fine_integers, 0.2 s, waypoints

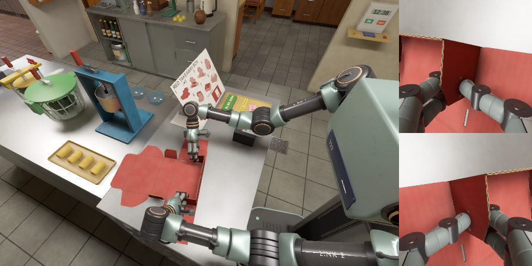R 578 -130 34, -18 57 -80, 10 82 56, 0, tips 0 -3 142, 12 10 147, -12 10 147. L 576 89 34, -16 -58 -80, -13 82 -56, 0, tips 0 2 142, 12 -12 147, -12 -12 147. Base. Camera 451 344 796, 14 -63 -76, -98 -20 -1
57772,-12968,3398,-651,-27978,-8817,0,0,-304,14179,1151,977,14693,-1152,994,14745,57595,8898,3441,1146,-28055,8916,0,0,190,14235,1151,-1176,14671,-1152,-1164,14678,0,0,0

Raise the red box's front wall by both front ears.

57704,-13011,3164,-692,-28016,-8825,0,0,-504,14180,1152,1177,14693,-1151,1194,14745,57523,8857,3310,1153,-28089,8910,0,0,390,14235,1151,-1376,14671,-1151,-1364,14678,9,9,-2
